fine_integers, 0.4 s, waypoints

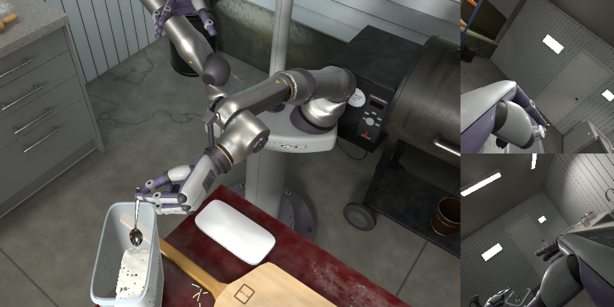R 304 -215 1321, 94 29 -19, 33 -92 22, 106, tips 16 -12 136, 28 115 137, 5 116 138, -18 116 134. L 735 -199 1215, 23 -94 -25, -97 -25 3, 0, tips 16 -42 136, 23 -54 138, 6 -33 81, -11 -28 71. Camera 1195 55 1902, -65 -12 -75, -18 98 1
30444,-21459,132137,-23054,-6161,-19692,10560,1639,-1215,13572,2838,11470,13733,550,11575,13786,-1762,11578,13387,73510,-19879,121509,16044,-12161,12107,0,1630,-4223,13647,2262,-5396,13756,550,-3300,8081,-1099,-2768,7061

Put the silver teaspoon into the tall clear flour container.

30433,-21438,132146,-23048,-6163,-19693,10560,1639,-1214,13573,2838,11469,13733,550,11575,13786,-1762,11577,13388,74144,-19960,116156,17175,-10121,10510,5,1985,-5729,13142,2169,-3874,13085,550,-3260,7861,-1088,-2771,7121
